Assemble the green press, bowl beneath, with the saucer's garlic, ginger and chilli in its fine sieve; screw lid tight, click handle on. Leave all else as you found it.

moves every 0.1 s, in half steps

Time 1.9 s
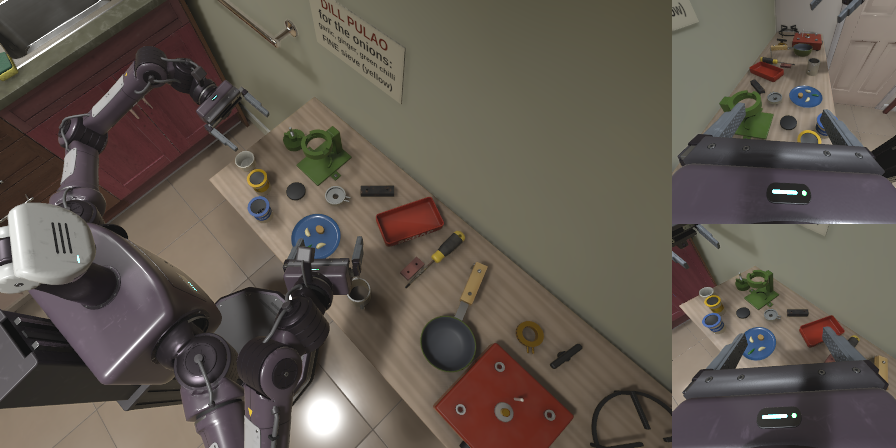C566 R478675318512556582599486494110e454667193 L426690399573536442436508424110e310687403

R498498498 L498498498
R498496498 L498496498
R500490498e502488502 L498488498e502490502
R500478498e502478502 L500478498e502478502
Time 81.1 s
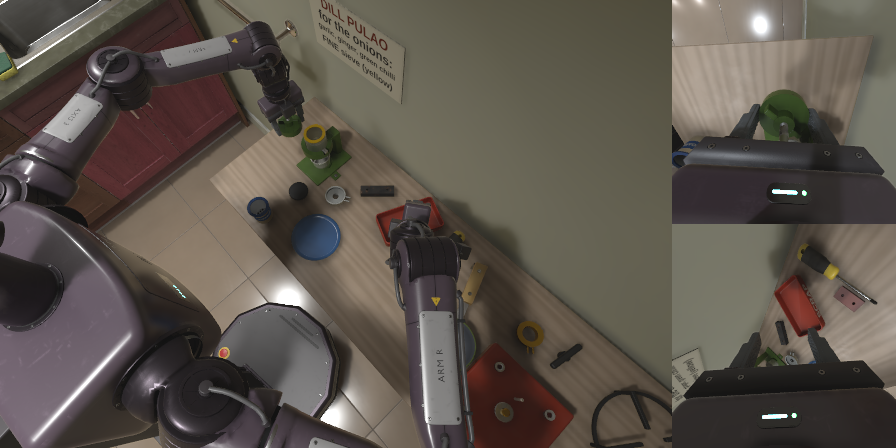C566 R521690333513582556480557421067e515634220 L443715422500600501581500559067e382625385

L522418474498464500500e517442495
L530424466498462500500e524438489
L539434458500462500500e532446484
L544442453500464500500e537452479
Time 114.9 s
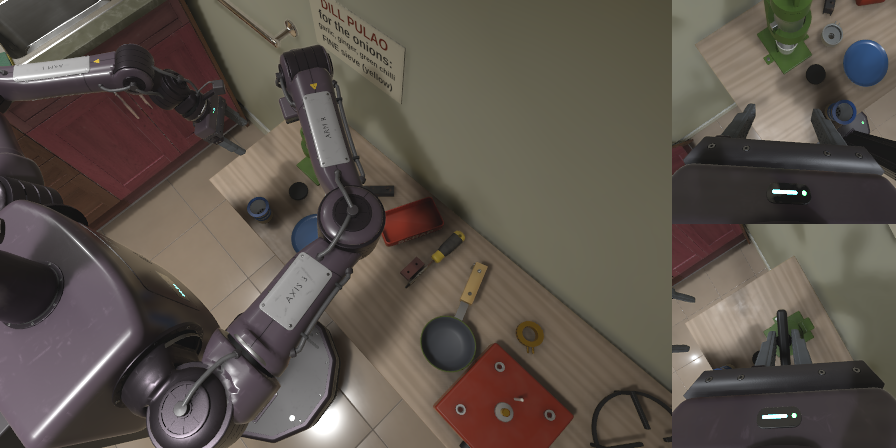C566 R462686404488590541596500528021e491624304 L417697400546589502505500400081e316616377

hold
hold
R499504496
R499510496500500500520
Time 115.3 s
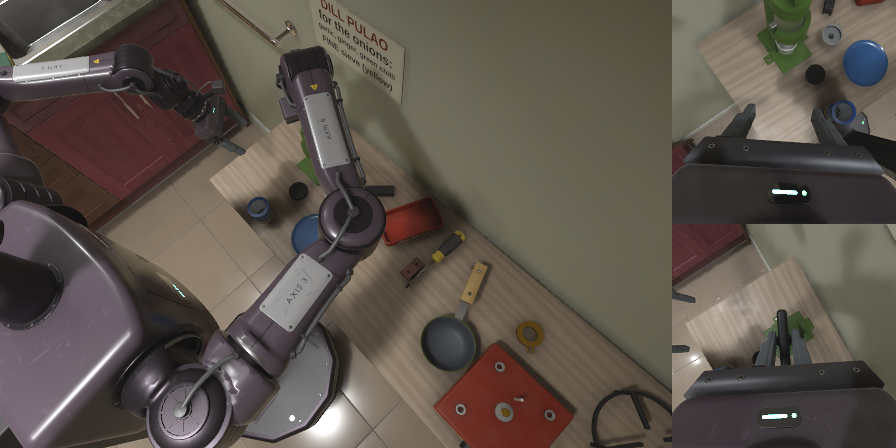C566 R462686404488590541596500528021e491625304 L418696400546589502505500400081e316616377

hold
R499500496
hold
hold
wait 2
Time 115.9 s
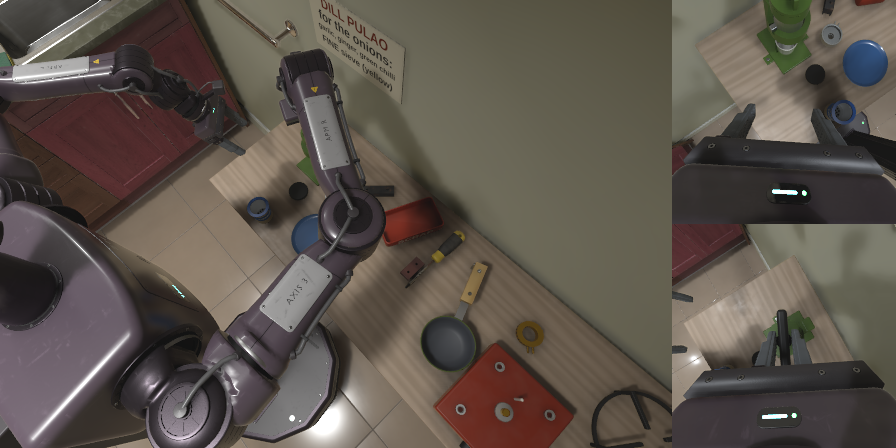C566 R462687404488590542596500528021e491625304 L417696400546589502505500400081e316616377

hold
hold
hold
R501494496
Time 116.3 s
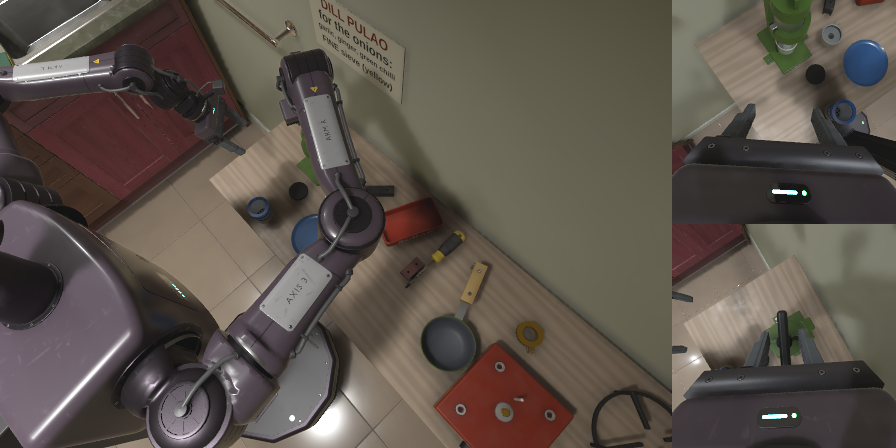C566 R462687404488590541596500528041e491625304 L417697400546589502505500400081e316616377

R501480494502500500500
R500462490504500501500
R502448469504500501500
R502446445504500501500
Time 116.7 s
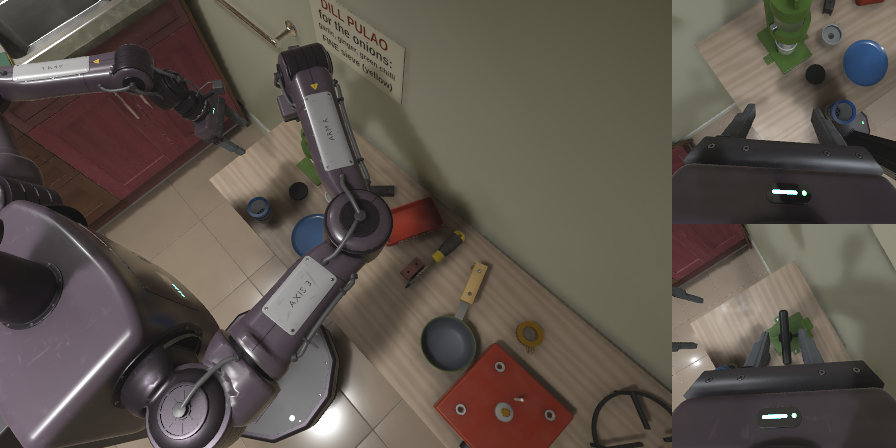C566 R462680402487589543596500528041e494623301 L417697400546589502505500400081e316616377

R503458426506500501500
R502474414507500503500e556504439
R503484416e551492438
R501488427502498502500
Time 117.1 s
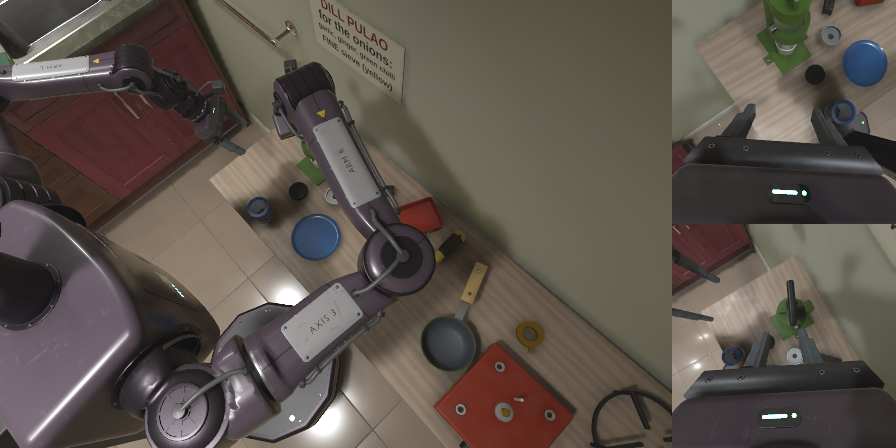C566 R463673385486587548596500528041e507622287 L418696399546589502505500400081e316616377

R498492447
R498492468502500502500
R499498484
R501498494500500500500
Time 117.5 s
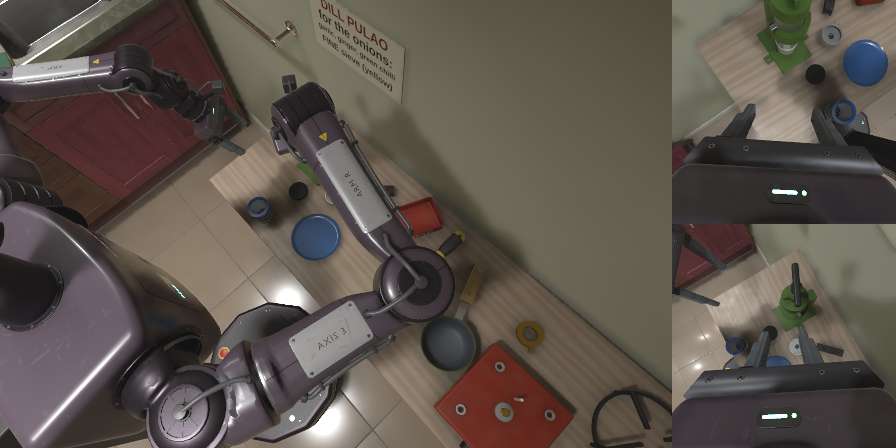C566 R463672377486586549596500529041e511623281 L417696400546589502505500400081e316616377

hold
hold
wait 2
R501500496
R505500493
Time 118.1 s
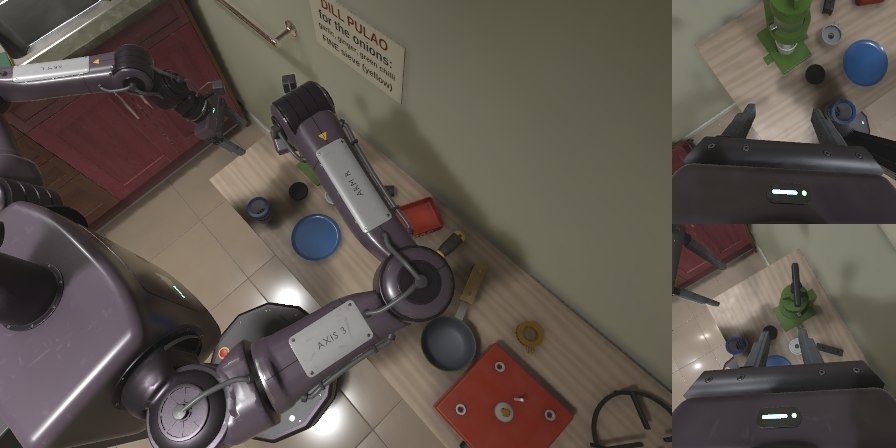C566 R463672377486586549596500529041e510623281 L417696400546589502505500400081e316616377

hold
hold
hold
hold
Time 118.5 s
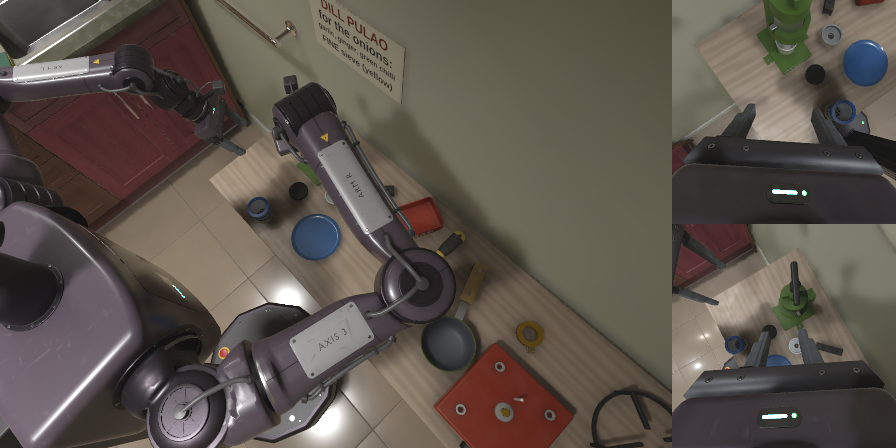C566 R463672377486586549596500529041e511623281 L418696400546589502505500400081e316616377

hold
hold
hold
hold
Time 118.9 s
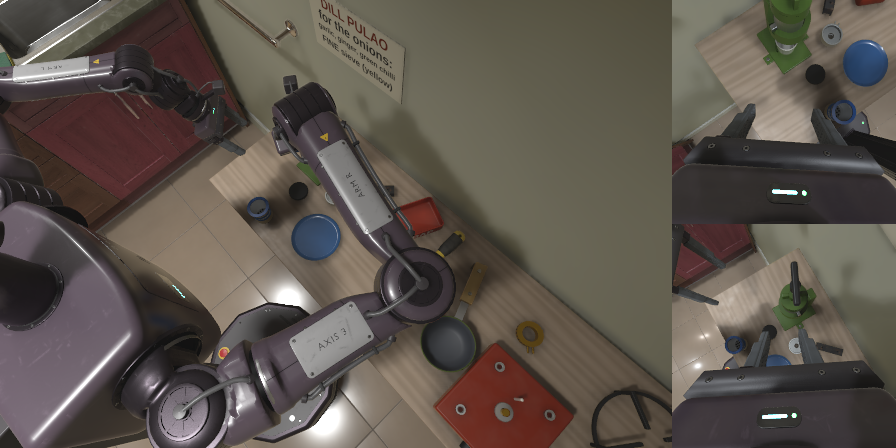C566 R463672377486586549596500529041e511623281 L417697400546589502505500400081e316616377

hold
hold
hold
hold
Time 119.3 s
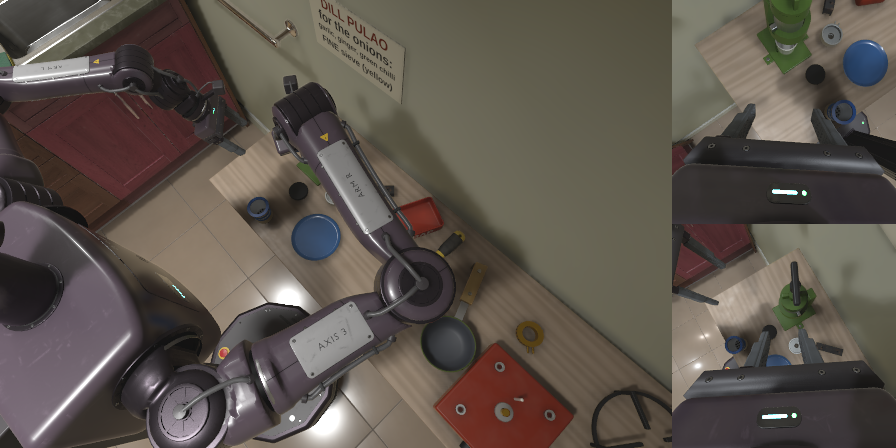C566 R463672377486586549596500529041e511623281 L417697400546589502505500400081e316616377

done
